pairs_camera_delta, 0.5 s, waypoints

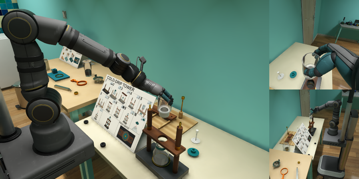R 115 34 742, 51 52 68, 61 34 -72, 49, tips 12 10 105, 18 71 106, 4 71 106. Base. Camera 708, -1 -90 -44

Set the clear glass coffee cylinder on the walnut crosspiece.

position x=-3 y=+75 z=+36 rotation rx=+0.1 ry=+8.3 rz=+4.0 grip=-15 thumb thumb_x=+2 thumb_y=+20 thumb_z=-3 index index_x=+0 index_y=-12 index_z=-1 middle middle_x=+0 middle_y=-7 middle_z=-1
